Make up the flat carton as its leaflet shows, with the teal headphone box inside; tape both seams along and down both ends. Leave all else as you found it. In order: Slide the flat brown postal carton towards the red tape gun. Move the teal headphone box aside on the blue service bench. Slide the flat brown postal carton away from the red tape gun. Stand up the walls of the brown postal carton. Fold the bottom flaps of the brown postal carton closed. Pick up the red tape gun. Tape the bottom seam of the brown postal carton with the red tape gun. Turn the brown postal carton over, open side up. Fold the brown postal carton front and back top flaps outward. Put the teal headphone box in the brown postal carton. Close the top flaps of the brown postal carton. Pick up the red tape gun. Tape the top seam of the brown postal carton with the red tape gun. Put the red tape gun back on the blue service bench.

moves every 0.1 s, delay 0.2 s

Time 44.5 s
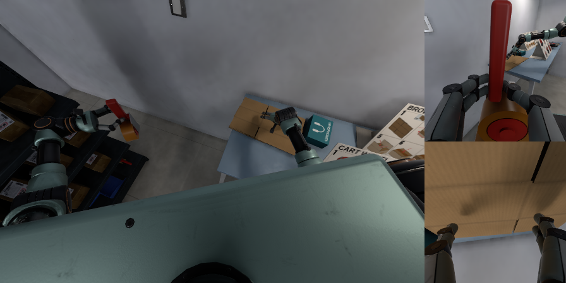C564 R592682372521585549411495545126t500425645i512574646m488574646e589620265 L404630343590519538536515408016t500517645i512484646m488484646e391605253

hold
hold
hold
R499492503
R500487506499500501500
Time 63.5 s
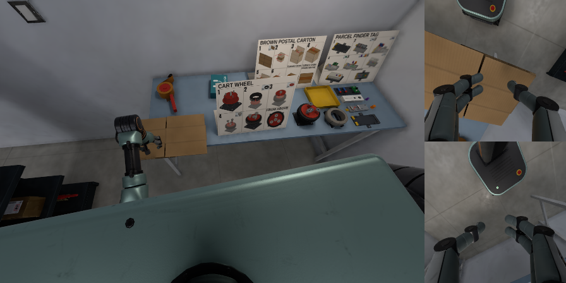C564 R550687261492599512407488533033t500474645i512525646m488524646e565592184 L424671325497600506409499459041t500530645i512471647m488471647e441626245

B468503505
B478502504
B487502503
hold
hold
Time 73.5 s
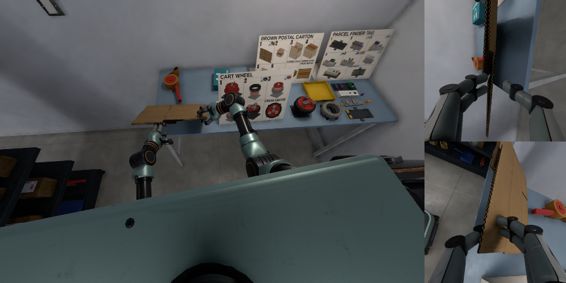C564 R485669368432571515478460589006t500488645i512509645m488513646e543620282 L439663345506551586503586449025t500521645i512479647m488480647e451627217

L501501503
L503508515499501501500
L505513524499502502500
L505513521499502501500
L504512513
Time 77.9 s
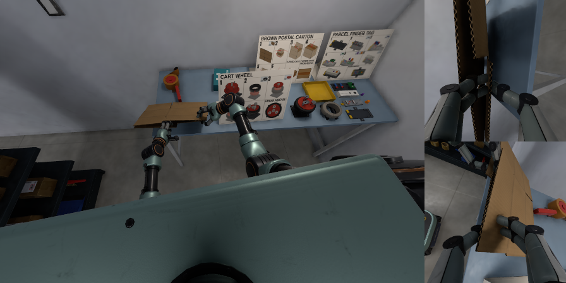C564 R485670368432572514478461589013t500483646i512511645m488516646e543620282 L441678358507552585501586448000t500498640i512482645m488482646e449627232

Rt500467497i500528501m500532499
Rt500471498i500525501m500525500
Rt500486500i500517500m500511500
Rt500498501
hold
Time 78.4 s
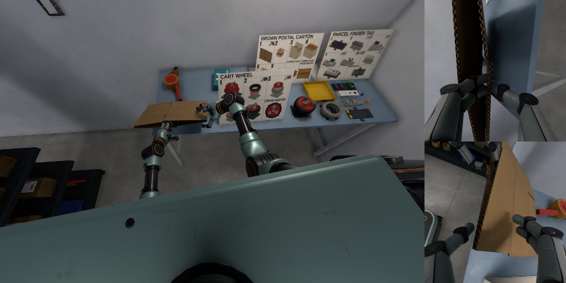C564 R485670368432572513477462590078t500450644i512541647m488548646e543620283 L441678358508552585501585448000t500498640i512482645m488482646e449627232

hold
hold
hold
R502497497
R506492491
R510488485
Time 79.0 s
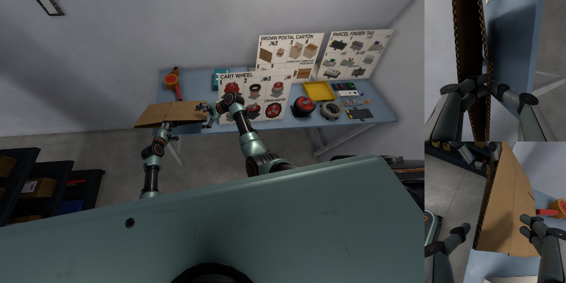C564 R485669368432572513477462590085t500448645i512550647m488551646e543620283 L441678358508552585501585448000t500498640i512482645m488482646e449627232

R512486482500501501500
R511487481499501502500
R509488480498503504500
R507489480497505506500 L499493500498500500500
R505490480496507509500 L497474500493500499500
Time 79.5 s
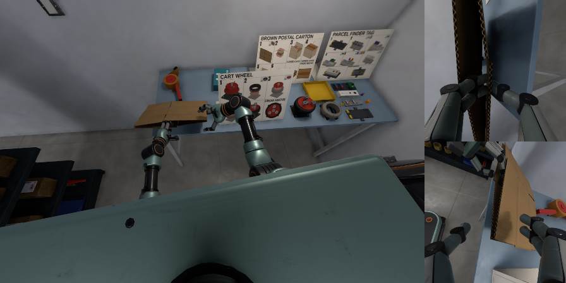C564 R490664360431571514479462590085t500448645i512550647m488551646e546623275 L441678358508552585501585448000t500498640i512482645m488482646e449627232

R503491480495509511500 L495455499488500499500
R501492479494510513500 L493447498485499499500
R500493478493511514500 L493450498484498499500
R499493478493511514500 L494453499482498498500t500485491i500515495m500520492
R499494479494511514500 L496460500482498498500
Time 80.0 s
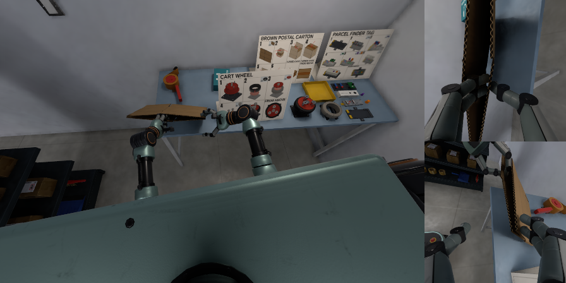C564 R491659350421559520500468595086t500448645i512550647m488551646e551627261 L439661357508566575502575434000t500498640i512485645m488481646e450627234

R499494478493511514500m500497501 L497463501481498498500i500512495m500522490
R499494477493511514500 L498468500481498498500
R499494477493511514500i500496500m500499500 L500473500481498497500t500483489i500509495m500524489
R498494478494511514500 L502480500481498497500
R498494481494510513500 L502484500481498498500t500486491i500515494m500520491
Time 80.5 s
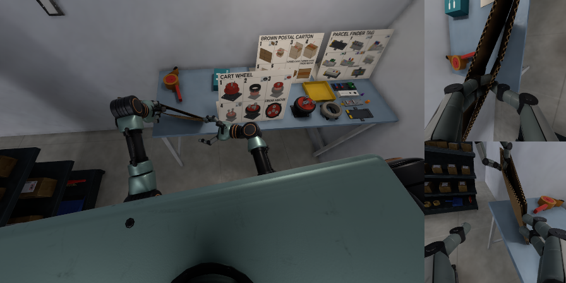C564 R490655339414541531526483595086t500448645i512553646m488550647e555628244 L437643357508586551506550414000t500498641i512487645m488480647e448624253

R498494486495509511500 L503489499484499499500i500520492m500516493
R497495491496507508500i500500501 L502493499491499499500
R496496496498505506500
R495498502 L500499499499500500500
R495499506
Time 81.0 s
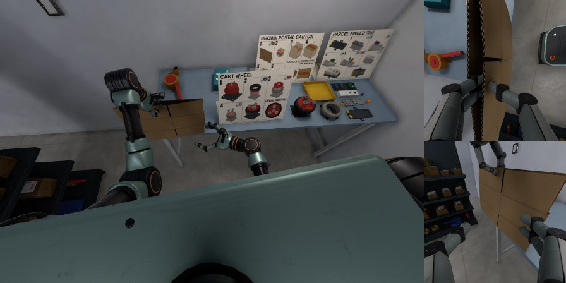C564 R489652332413528542543499590085t500448645i512550647m488550647e553625230 L438638356510596528510527404000t500496640i512482646m488483646e446616269

R495499509500500500500i500500499
R496499509
R496499509 L500498499
R495499509
R495499508
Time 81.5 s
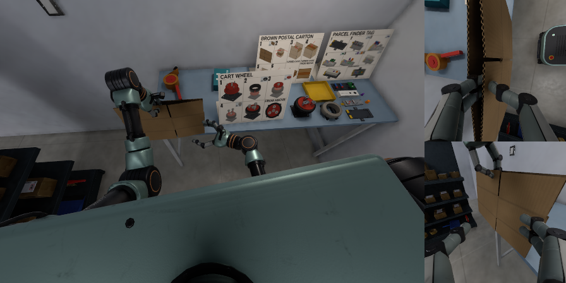C564 R487652336413526543544500590085t500448645i512550646m488550647e551626232 L438638357510596527510526404000t500496640i512482646m488483646e446616270

R495499509
R495499509 Lt500488493m500518492
R495499509
R496499509
R496499507
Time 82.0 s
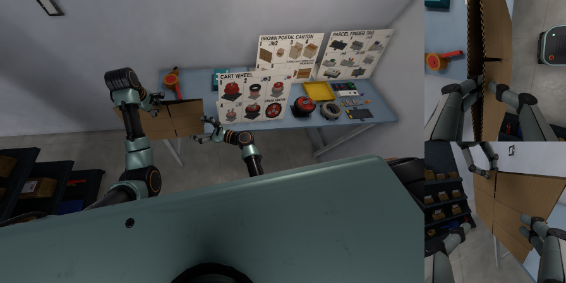C564 R484652341413526543544500590085t500448645i512550646m488550647e548626238 L438638357510596527510526404000t500496640i512482646m488484646e446616270

R498499504
hold
hold
hold
hold
R500499499
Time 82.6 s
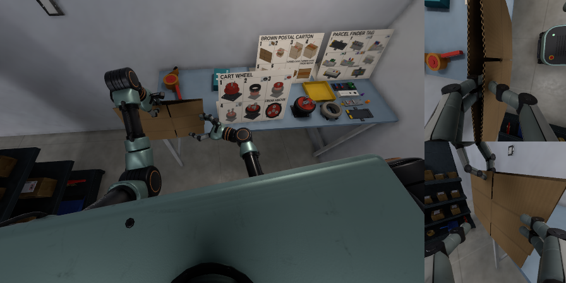C564 R483652344413526543544500590085t500448645i512550646m488550647e547627241 L438638357510596527510526404000t500496640i512483646m488484646e446616270

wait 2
L500498498
R500499500 L500498498501499500500 B499503497
R500499501500499501500 B499506494
R500499501500498500500 L500499499500499500500 B498508492
R499499501 L498499499500499500500 B498507493
R500499501500499500500 L499499499500499500500 B498504495
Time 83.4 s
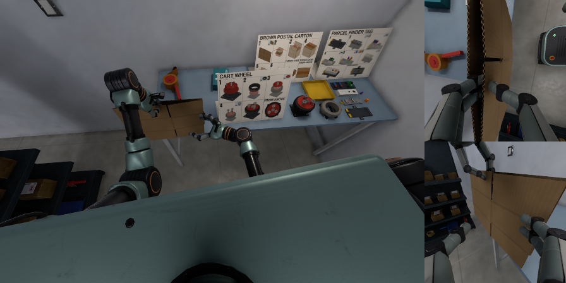C564 R482652345413525542543500590085t500448645i512550646m488550647e547627242 L438638356509596528511527404000t500496640i512483646m488484646e446616269

R501499499
hold
Lt500489493i500519491
hold
hold
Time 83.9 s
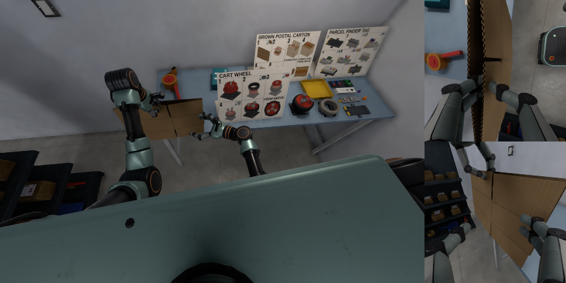C564 R483652345412526541542500591085t500448645i512550646m488550647e548627244 L438638356509596528512527404000t500496640i512483646m488484646e446616270

hold
R501494500 L499493500
R502489502 L498489501501501500500
R501490507 L498491504503504500500
R498495510 L498496505506508500500
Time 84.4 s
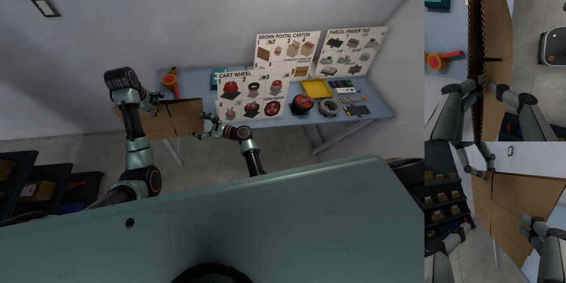C564 R483650346412526541542500591085t500448645i512550646m488550647e548627244 L438636357509596528511527404000t500496640i512483646m488484646e446616270

R496498511 L498498506508510500500
R496498510 L498499505508511500500
L499499504505514500500
R499499499 L500498504502518499500
R500499496 L500498504501519499500
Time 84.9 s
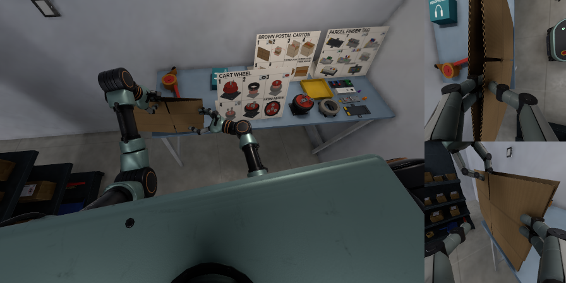C564 R482648351412526541542500591085t500448645i512550646m488550647e548627248 L437635360514592536496537407000t500497640i512483646m488484646e443616269

R500499495 L501499503500519500500
R500500495i500501501 L501499503500520500500t500489494i500521491m500516493
R500500496 L501499503500520500500
R500499497 L500498503501519500500
R500499497 L501498503501519500500t500488493i500523489m500513493
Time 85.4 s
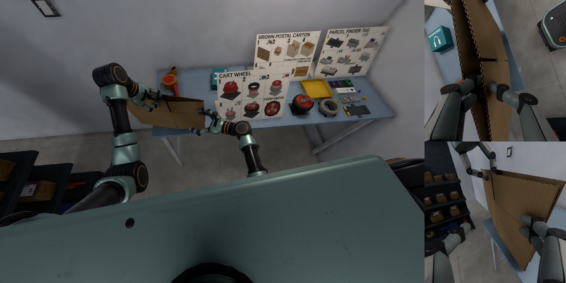C564 R481649349412526541542500591085t500448645i512550647m488550647e547627247 L437635363526592530465538414000t500497640i512481646m488486645e436614273

R500499496 L501499503500520500500
R500499496 L501499503500520500500
R499500498500498500500 L502500501500520499500
R499501499500497500500 L503500499500520499500i500525488m500512495
R499501500500497500500i500501499 L503500498501521499500
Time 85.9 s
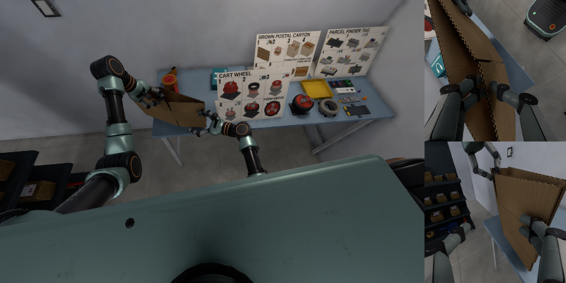C564 R481649348412526541542500591085t500448645i512550647m488550647e547627246 L438635365535592519438538431000t500498641i512479647m488487644e432609279

R499501500500497500500 L504501498501521499500
R499501500500497500500 L504501498501521499500
R499501499500497500500 L504500498500521499500
R499501499500497500500i500502500 L504500498500521499500
R499502500500497500500i500503500 L504500498501521499500
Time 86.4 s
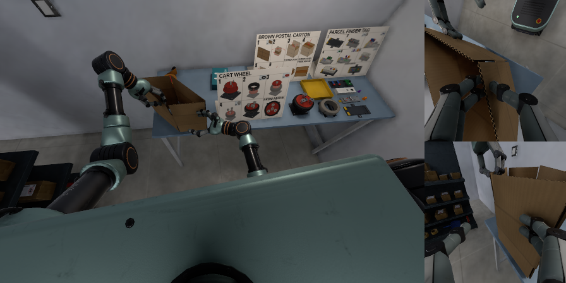C564 R480650348410526536537500593084t500448645i512549646m488550647e548627248 L439637364541591506418539458000t500498641i512479647m488487645e430604284

R499501500500497500500 L504501498501521499500
R499501501500496500500i500504500 L504501498500521499500
R497501505500494500500 L504500497500519499500
R495500511500492500500 L504499496500518499500i500526487m500511495
R493499513500491500500i500505500 L504499496500518500500
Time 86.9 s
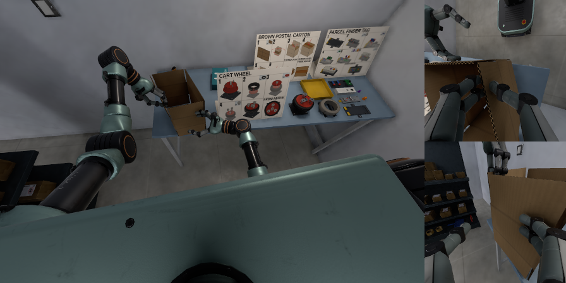C564 R480651348408526530532500595084t500448645i512549646m488550647e548627252 L441638364542590491409541490000t500498641i512479647m488487645e430597290

R492499514500491500500 L505499496501518500500
R493500514500491500500 L505500495501518499500
R493499513500491500500 L504500495500517499500
R493499513500491499500i500505500 L504499495500517500500
R492499513500490499500 L505499495500518500500
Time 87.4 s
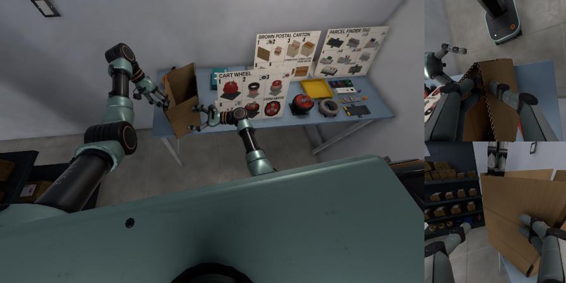C564 R476652355405525515516500599085t500448645i512550647m488550647e548625267 L443638362538590479411542518000t500498641i512480646m488487645e432591294

R493500513500491500500 L505499495500517499500
R494499511500492500500 L505499495500515499500m500509496
R500499497500499500500i500506500 L502499495500505499500i500526488m500507497
R508498482501507500500i500508500 L498499495499493499500t500485492m500505498
R513498472501511500500i500510500 L495499494498486499500
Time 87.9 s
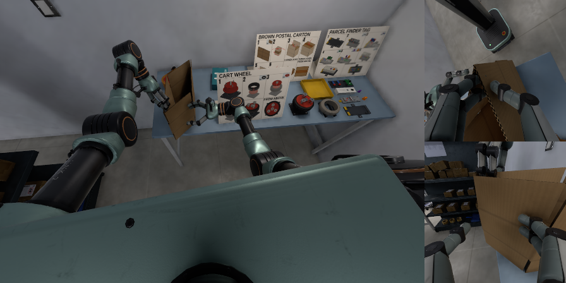C564 R473652361403526501501500600083t500448645i512547646m488550647e547619283 L444638361531590470418541540000t500500641i512477648m488490644e434585298

R516498471500512500500 L492497495498484499500i500528487m500507497
R517499472500512500500 L491498496500483501500i500525488m500511496
R516500475500512500500 L491499498502483503500
R516500475500512500500i500501500 L492500499502483503500
R516499474500512501500i500499500 L492499499501483502500
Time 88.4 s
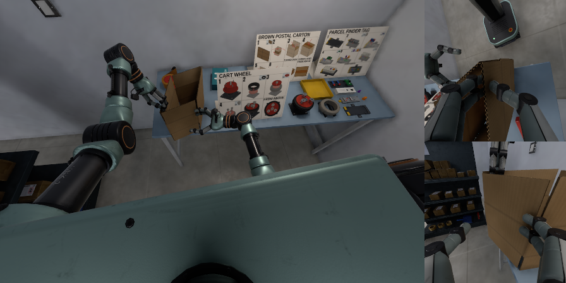C564 R481652349406526521522499598087t500448645i512555647m488550647e551627262 L441638360537590479410541516000t500498641i512482646m488485646e432591295

R517499472500512501500i500497500 L492499498501482501500i500522489m500513494
R515499474500511501500i500496500 L492498498501483501500
R510499484500507500500i500496500 L495498498500489501500
R504499494
Li500519490m500515493
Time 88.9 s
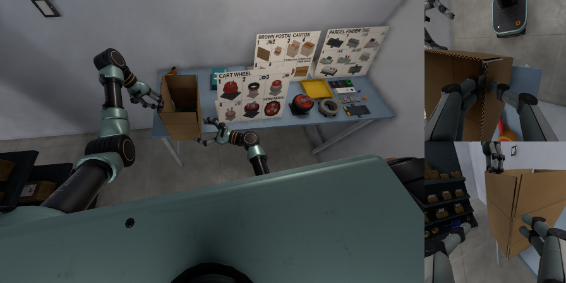C564 R489652337412526540541500591086t500448645i512553647m488550647e554627237 L436638361539592492408538488000t500498641i512484645m488484646e429599289

hold
L500499499
hold
R500499497 L500498496
R500499497
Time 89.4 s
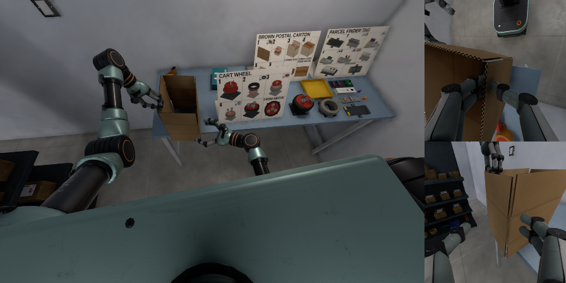C564 R489652337412526541542500591085t500448645i512551647m488550647e554626235 L436638360539592493408537487000t500498641i512484645m488484646e429599288

L500499498
hold
hold
hold
B500502498
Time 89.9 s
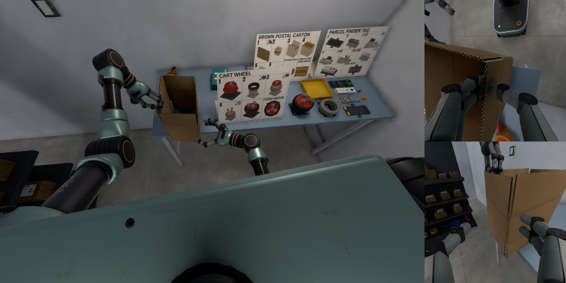C564 R489652336412526541542500591085t500448645i512551647m488550647e554626235 L436638360539592493408537487000t500498641i512484645m488484646e428600288

B500509493
B499520486
L498499498 B499530479
B499540473
B499549467
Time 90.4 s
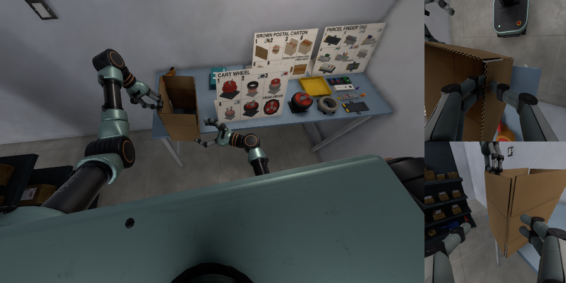C564 R488652336412526540542500591085t500448645i512551647m488550647e554626235 L435638360538592492408537487000t500498641i512484645m488484646e427600287

B499555462
Li500519491m500516493 B499561457
B500566453
B500569451
B500570451
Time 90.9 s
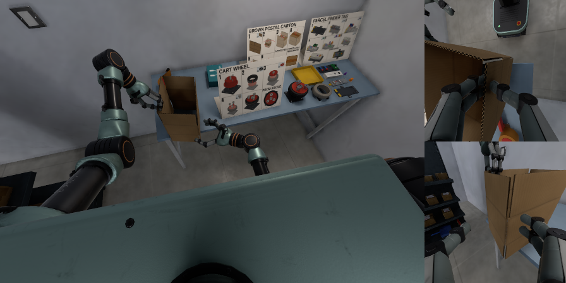C564 R489652336412526540542500591085t500448645i512551647m488550647e557626237 L436638360538592493408537487000t500498641i512484645m488484646e430600287

R499499499 B500571451
B500568453
B499563455
B499558459
B499553462
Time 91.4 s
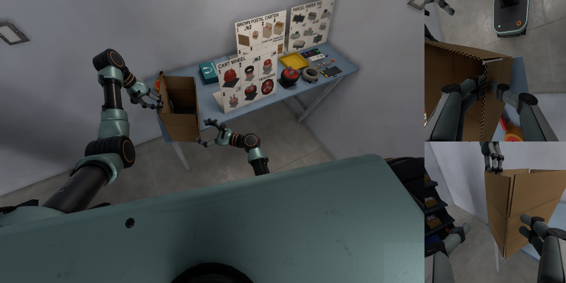C564 R490652337412526541542500591085t500448645i512551647m488550647e558626237 L436638361539592493408538487000t500498641i512484645m488484646e432600288

B500544469
B499535475
B499526482
B499515489
Lt500486492i500518492
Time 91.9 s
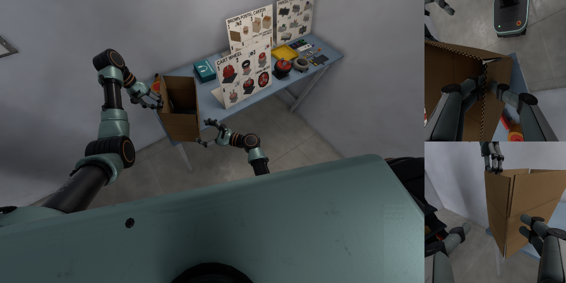C564 R490652336412526541542500591085t500448645i512551647m488550647e557626236 L437638360539592493408538487000t500498641i512484645m488484646e431600288

hold
hold
hold
hold
hold
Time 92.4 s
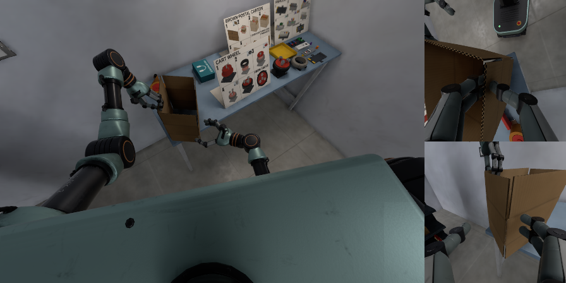C564 R489652336412526540542500591085t500448645i512551647m488550647e554626234 L436638360538592493408537487000t500498641i512484645m488484646e428600288

hold
hold
hold
R505486498 L500499503
R508472497 L498499506
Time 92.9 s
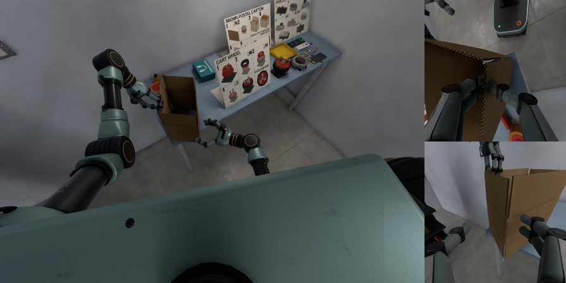C564 R489652336412526541542500591085t500448645i512551647m488550647e554626235 L436638360539592493408537487000t500498641i512484645m488484646e429600288

R509466496 L498499505
R509467497 L499500502
R509467497 L500501500
R509467497 L500501500
R510466496 L500501499
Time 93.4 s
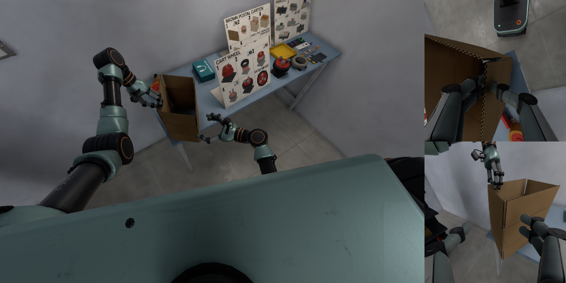C564 R493638335412526541542500591085t500448645i512551647m488550647e558626233 L435639363539592492408538487000t500498641i512484645m488484646e428597290

R509468496 L500500499
R505480497 L501500499
R502492499
hold
hold
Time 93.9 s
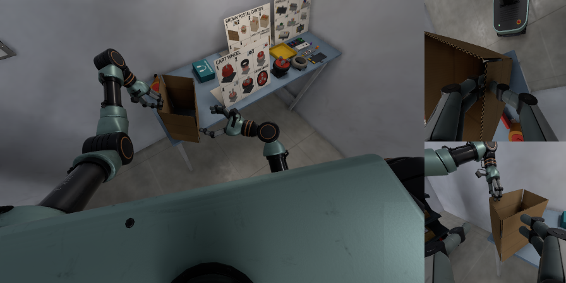C564 R497624334412526541542500591085t500448645i512551647m488550647e564626234 L435640363539592493408537487000t500498641i512484645m488484646e428597290

hold
hold
R500500500
hold
R500500500
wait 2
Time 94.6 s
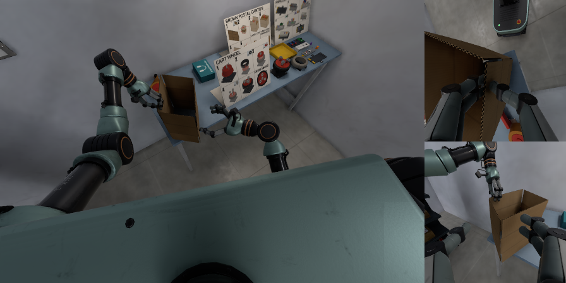C564 R497624335412526540542500591085t500448645i512551647m488550647e564626235 L435640363539592493408537487000t500498641i512484645m488484646e428597290

hold
Rt500491500i500508500m500509500 Lt500493496i500509497m500509497
Rt500485501i500517500m500517500 Lt500499500i500501500m500501500
R500499499t500481501i500518501m500522500 Lt500502500i500499500m500499500
Lt500503500i500498499m500498499
Ri500508499 Lt500504500i500497499m500497499
Rt500495499m500502500 Lt500515502i500492500m500492500
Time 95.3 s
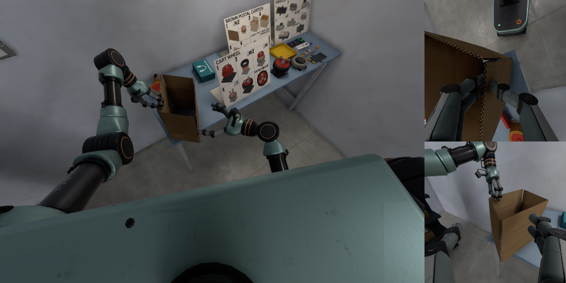C564 R497624335412526540542500591121t500431646i512568647m488570647e564626235 L435640363539592493408538487000t500499641i512481646m488482647e428597290

Rt500497499 Lt500528503i500483501m500484500
Lt500526503i500486501m500487500
Ri500501500 Li500492501m500494500
Lt500508501i500500501m500501500
Li500504500
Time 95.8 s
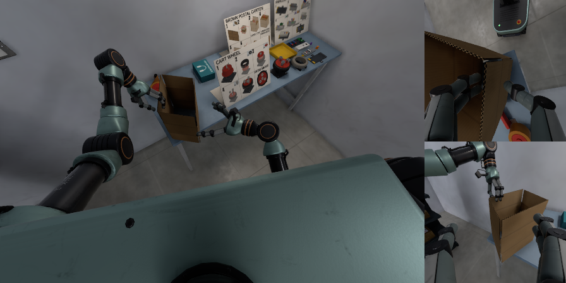C564 R497624335412526540542500591126t500425645i512573646m488574647e564626235 L435640363539592493408538487042t500526645i512467646m488468646e428597290

hold
hold
Lt500501500i500501500
L500496500503500500500
L500490502509500501500
L501485504513500500500
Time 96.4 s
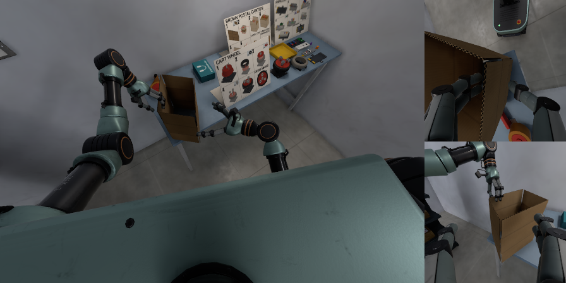C564 R497624335412526540542500591126t500425645i512574646m488574647e564626235 L435640363539592493408538487044t500531645i512470646m488470646e428597290

L503484504512501497500
L505483505510501493500
L507483506509502490500
L509483507508503488500
L511483507507503487500
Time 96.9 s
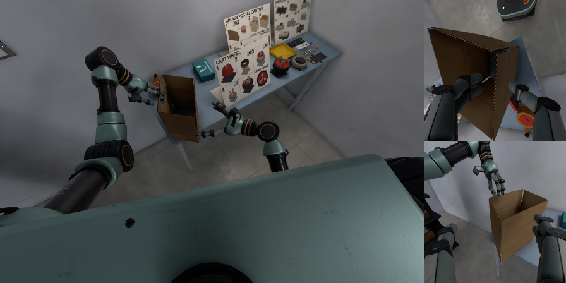C564 R497624335412526540542500591126t500425645i512574646m488574647e564626235 L437632366544589510411545496045t500532645i512470646m488470646e427602286

L509485505505502489500
L504492501503501495500
hold
hold
hold
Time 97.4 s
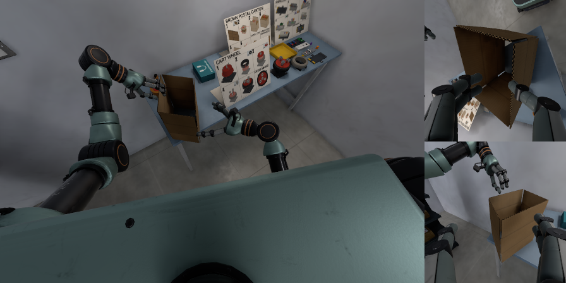C564 R497624335412526540542500591126t500425645i512574646m488574647e564626235 L441626369558580516419558504045t500532645i512470646m488470646e424601285

hold
hold
L501500500
L501500500
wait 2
R501499501500497498500 L511492489496494496500
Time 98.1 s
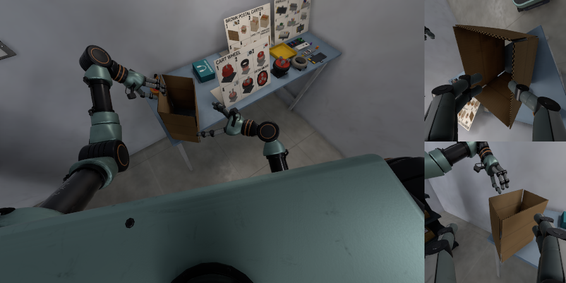C564 R497624335412526540542500591126t500425645i512574646m488574647e564626235 L441626369558580516419558504045t500532645i512470646m488470646e424601285

R501499504500495495500 L521485480493488493500
R502499505500494494500 L526483477491486492500
R503499505500494494500 L526484478490486491500
R503499505500493494500 L524488482490486491500
R502499505500493494500 L522491485489486492500
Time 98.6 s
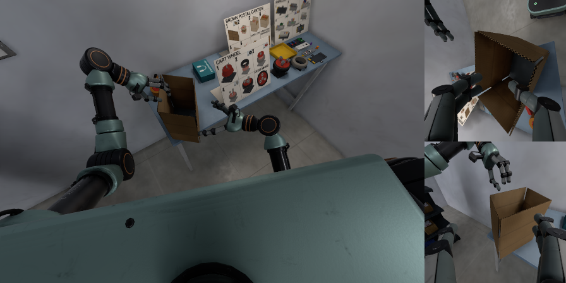C564 R497625336412532534535497593126t500425645i512574646m488574647e566627240 L449621362562576518425565485045t500532645i512470646m488470646e427607281

R501499505500494495500 L519494488489487492500
R501499505500494494500 L516496490488487492500
R501499505501494494500 L512498491488488492500
R502499505501494494500 L509499492487488493500
R502499505500493494500 L506500492486488494500
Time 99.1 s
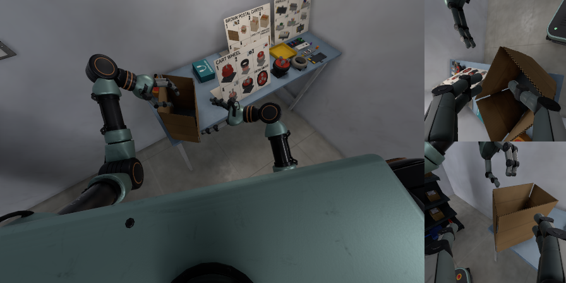C564 R498625339412541524524494597126t500425645i512574646m488574647e568627251 L460617356568570520443568454045t500532645i512470646m488470646e432612275

R502499505500493494500 L504500492486489494500
R501499505500494494500 L503502492486489494500
R501499505500494494500 L502503491485489495500
R501498505500494494500 L503504491485489496500
R501499505500494494500 L505505493485489497500
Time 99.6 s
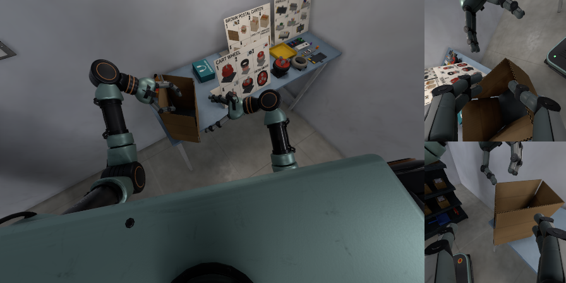C564 R499625342415550514512492599126t500425645i512574646m488574647e566626262 L462618352572568517463558427045t500532645i512470646m488470646e433614272

R501499505500493494500 L508508494485489497500
R502499505500493494500 L510510494484489497500
R502499505500494494500 L513511495484489497500
R501499505500494494500 L515512496484489498500
R501499504501494494500 L517513497485489498500
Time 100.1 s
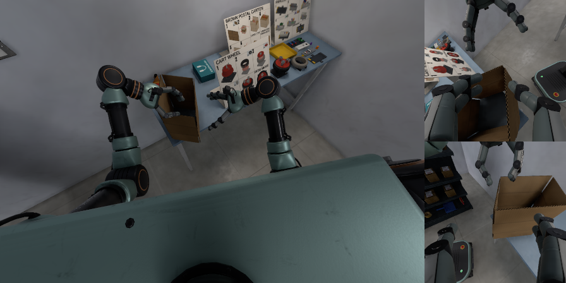C564 R500625345420559504499492600126t500425645i512574646m488574647e563625272 L466622349573568512482536408045t500532645i512470646m488470646e436615270

R501498504501494495500 L517514497486490499500
R501499502500496497500 L511509498491494500500
hold
hold
hold
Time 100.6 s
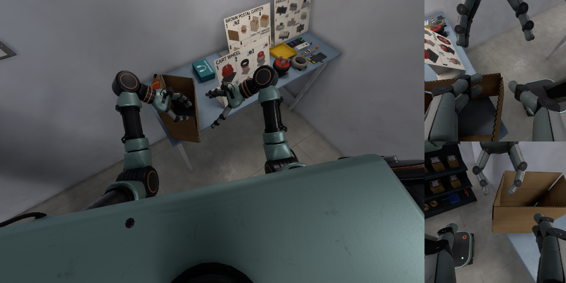C564 R500625348424565497489492599126t500425645i512574646m488574647e559622279 L473628348572569508498514401045t500532645i512470646m488470646e444616269

hold
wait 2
L499498499
hold
R499498498
hold
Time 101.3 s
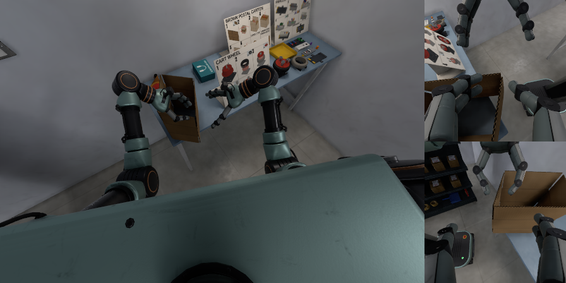C564 R500625348424565497489492599126t500425645i512574646m488574647e559622279 L473628348572569508498514401045t500532645i512470646m488470646e444616270

hold
B503502500
B511509499
B523518498
B534527497
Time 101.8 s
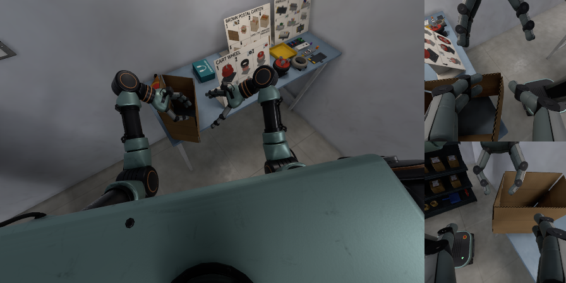C564 R500625348424565497489492599126t500425645i512574646m488574647e559622280 L473628348572569509498515401045t500532645i512470646m488470646e443616270

B542533496
B546536496
B546536496
B541533497
R505498495 B534527497
